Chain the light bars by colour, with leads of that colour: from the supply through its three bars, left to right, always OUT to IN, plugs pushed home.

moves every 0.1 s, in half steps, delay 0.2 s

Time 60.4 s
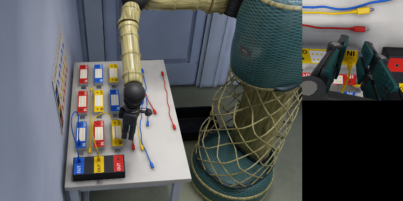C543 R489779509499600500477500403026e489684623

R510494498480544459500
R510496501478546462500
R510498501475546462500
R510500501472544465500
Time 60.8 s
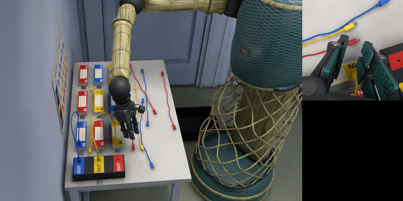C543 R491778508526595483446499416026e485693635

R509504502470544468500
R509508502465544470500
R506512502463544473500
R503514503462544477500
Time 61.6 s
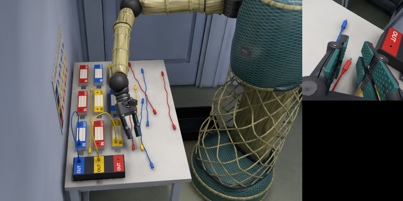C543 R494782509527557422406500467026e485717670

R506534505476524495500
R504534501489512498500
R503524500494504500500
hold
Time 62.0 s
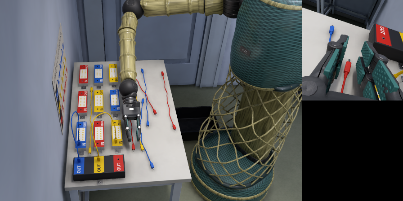C543 R494788510513540409401500486026e487724675

hold
hold
hold
hold
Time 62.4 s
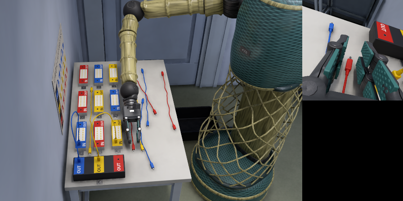C543 R494789510513539409401500486026e488726676

R501502498
R500508497503502500500
R498510496
R497510497503502500500
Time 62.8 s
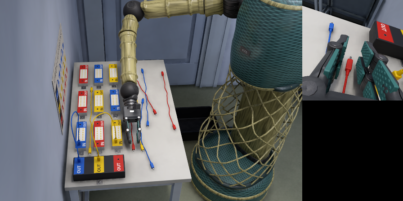C543 R494790510512540409401500487026e487725675

R499514502
R497510500503502500500
R500510500
R501508498
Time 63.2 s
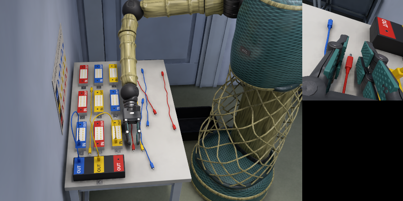C543 R494793509511541410401500488026e487722673

R503512500
R500508500
hold
hold
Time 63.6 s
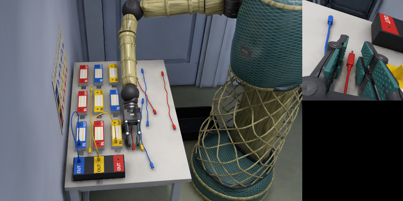C543 R494795509511542410401500488026e487723672

hold
R500498500500500500474
hold
hold
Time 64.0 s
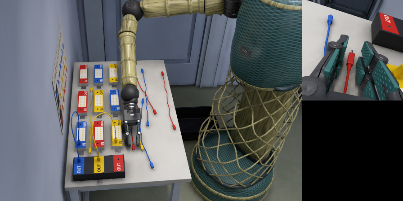C543 R494795509511542410401500488025e487723672

hold
hold
R501500498
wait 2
R503478497
R505458488
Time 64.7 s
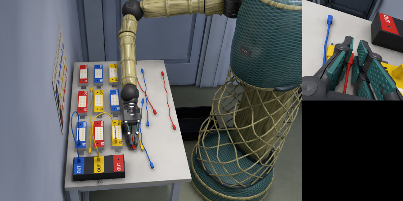C543 R494795509511542410401500488011e487723672

R513446461511490502500
R525452435521480503500
R525468426532472506500e491460410
R522482432536464510500e497476397
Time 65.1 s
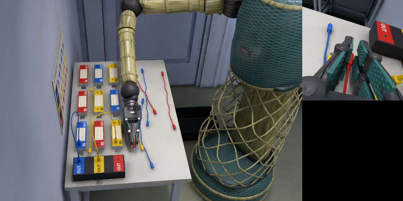C543 R496786504515546412401500483011e484712663

R523490438536462513500e502472388
R526490437535464515500
R530494436535464518500
R528494437535464520500
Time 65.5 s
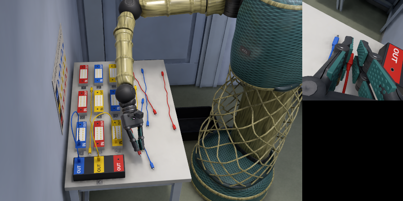C543 R501783489531568433409500458011e485706639

R530494438533464523500
R529494440530462526500
R530496441529462528500
R527494441529462531500
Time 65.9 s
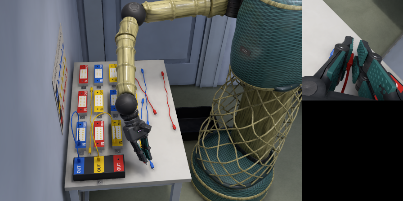C543 R508781476534586462425500434011e492698610

R512490450526462534500
R492484464524460537500
R473486495520460538500
R460488518517458541500
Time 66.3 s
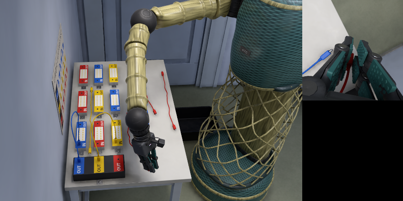C543 R511780464520597488447501415011e505690585

R454492534514458542500
R456492541511460542500
R455496543508460542500
R451496544506460542500
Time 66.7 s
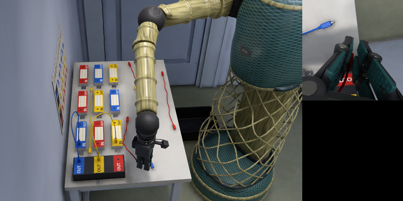C543 R503777469491600502476500403011e509680582

R444496549503462540500
R440498551501468533500
R453512539500482518500
R472522523500494506500
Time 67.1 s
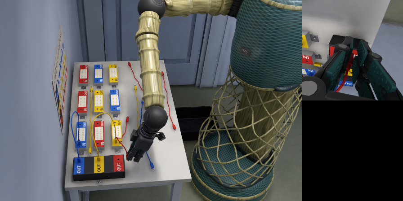C543 R491776479462592498505499400011e507669589

R488516508
hold
hold
hold
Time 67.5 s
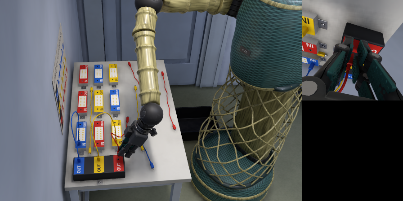C543 R486780483457590495510500401011e505669591

hold
R498504499
R498508499500500503500
R498510499
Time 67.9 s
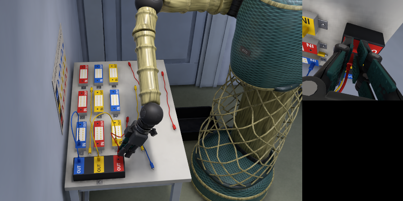C543 R486780483457590495510500401011e505670591

R501510498
R500510500
R500510500
R500510500
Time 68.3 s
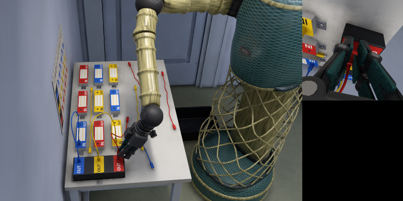C543 R485782483456590496510500401011e505671590

R500512500
R500512500
R500512500
R500516500
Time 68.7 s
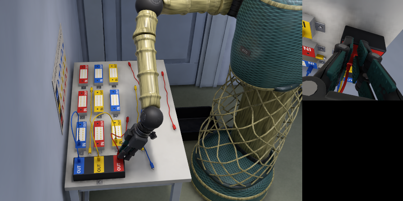C543 R485784483456590496510500400011e506672589

R500518500
R500520500
R500524500
R500524500
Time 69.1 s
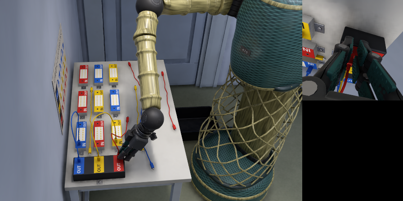C543 R485785483455589495510500400011e506673589

R500524500
R500530500
R500534500
R500538500
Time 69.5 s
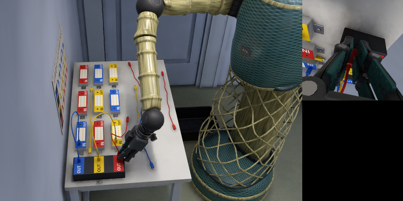C543 R485786483454589495510500400011e506673588

R500540500
R497504497500500500500
hold
hold
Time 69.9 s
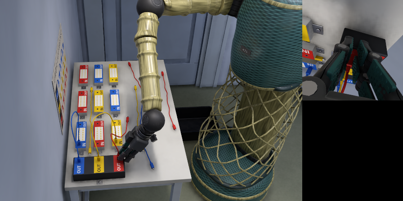C543 R485787483452588495510500400011e506673587

hold
hold
hold
hold
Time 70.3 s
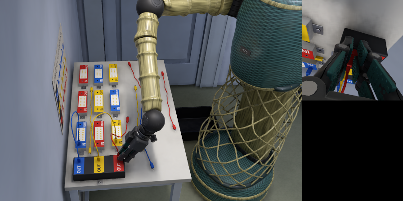C543 R485787483453588496509500400011e506673588

R498506499
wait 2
R498500499
R498500499500500500500
hold
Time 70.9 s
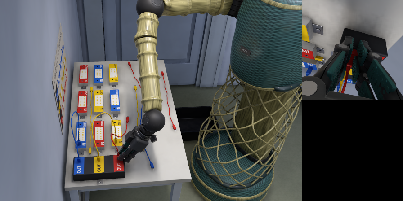C543 R485787483452588495509500400011e506673588

hold
R500500500
hold
hold
hold
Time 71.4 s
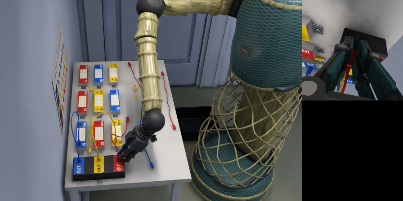C543 R485787483452588495509500400011e506673588

R500500500500500500515
hold
hold
hold
R503496500
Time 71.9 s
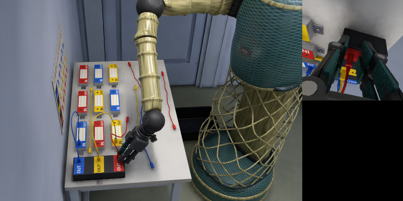C543 R485787483452588495509500400026e506673588

R513484501500496500500
R527468502498490499500
R552458508491480498500
R568460514480472496500
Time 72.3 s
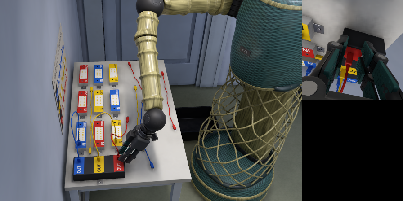C543 R488783483453588493513499401026e506669589

R561472516468468491500
R546486514459468483500
R539496513456468477500e440536620
R539500516453470475500
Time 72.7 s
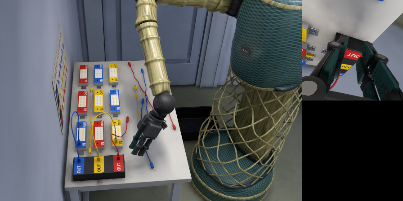C543 R500777486463586465534477409026e499663606

R540498519454470473500
R541500523456468472500
R539502531458466472500
R534504540461464471500
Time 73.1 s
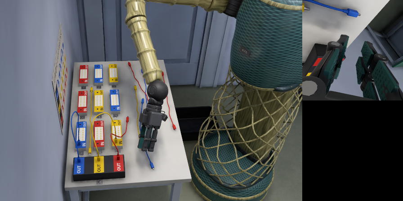C543 R509776490491573433544443431026e488677631

R523506552466462473500
R512506559470460476500
R500506564478454483500e513422488
R492508570488450489500e520412462
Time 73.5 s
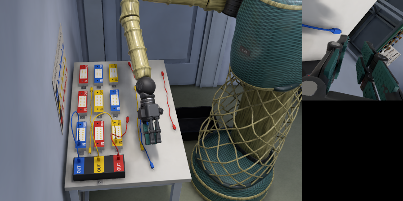C543 R514777501524553419545420461026e485679646

R484508573500446497500
R479506572509444502500
R479502564519444509500
R481500558527446515500
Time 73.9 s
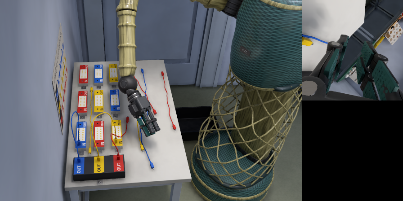C543 R511778516555549432553417483026e490662637

R484498552532448518500
R485496548537452519500
R484494542538454520500
R484494539541456523500
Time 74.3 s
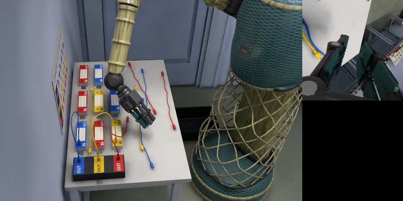C543 R508778529567567468568427489026e501647617

R485494535543460524500
R488494532544462525500
R485496529546464527500e594480378
R483498525546468530500
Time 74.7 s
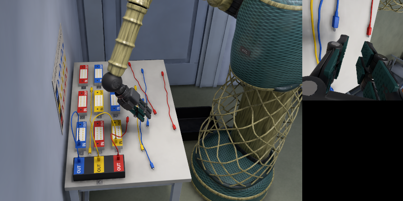C543 R504776537558581510582443492026e517638594

R480500523547470531500
R479502521549470529500e581526398
R476504516549472529500e555536426
R473506513549476532500e529546446
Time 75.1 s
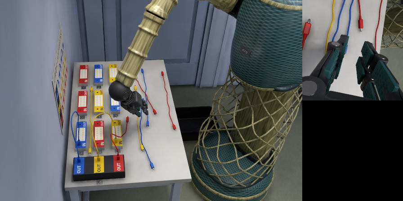C543 R500776543530579553594467497026e536639571

R468510509548478534500e511556457
R465514507546482535500e500568463
R457526507539490531500e481580476
R448538511530498526500e461588493
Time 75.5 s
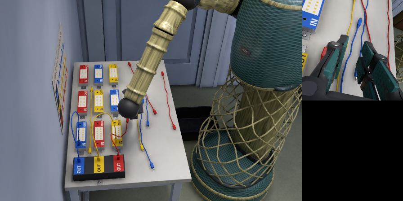C543 R493778545506563577599488502026e538650562

R457544513518504516500e462576501
R476542509509504505500e477554501
R493526502503502503500
hold
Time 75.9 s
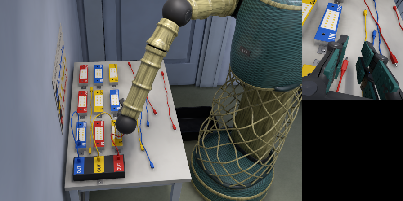C543 R485786547501552586600499500026e531666561

hold
hold
hold
R500500500
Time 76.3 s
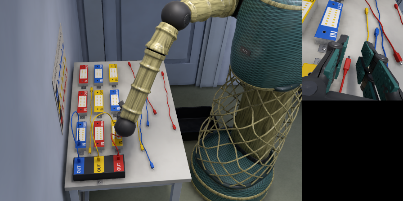C543 R485788547500552586600500500026e531667561

R502502501500500500496
R502506501498502499500
R504510501497504500500
R504510501497504500500
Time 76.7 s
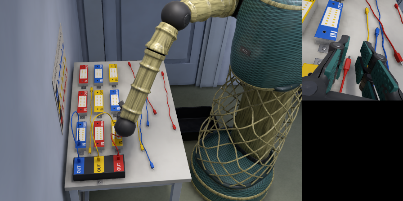C543 R485788547501552585600500499022e531667561

R503510500497504500500
R502510501497504500500
R502510501
R502510501498502499500
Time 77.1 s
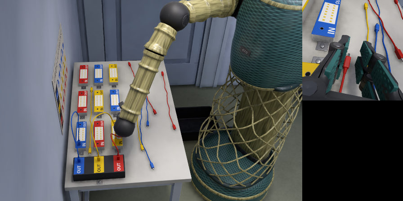C543 R486791547503554584600500496022e530669562

R500510500
R500512500
R500512500
R502510501
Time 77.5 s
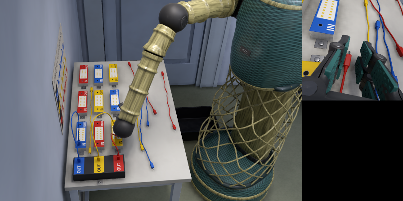C543 R486793547505554584600499495022e529670562

hold
hold
R500500500499500502478
hold
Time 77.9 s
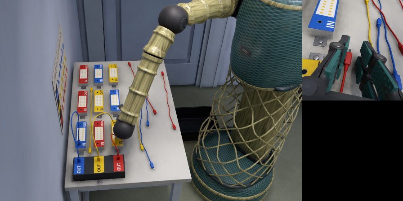C543 R486795548504554584600499495022e529671562

hold
hold
hold
hold
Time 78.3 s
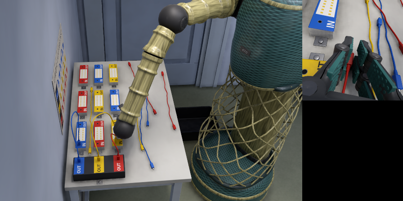C543 R486795548504555584600500495011e529671562

R500476497
R501456496497502500500
R505450494477506501500
R507458492458510503500
R509466492448514505500
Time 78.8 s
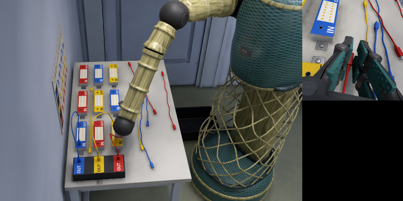C543 R486788547505560580600500493011e529662565

R511476491444516507500
R511482488440516508500e472404598
R512486486441514510500e474414600
R513488485440514511500e479424596
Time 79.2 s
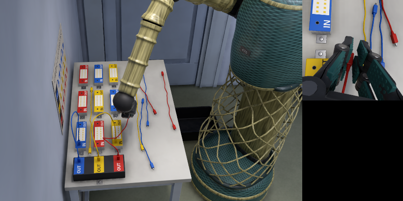C543 R488782545508587549599500483011e525640582

R512492484440514514500e485434590
R509494481441514515500e488448580
R503494479441514515500e492458567
R496498478442514518500e495468551
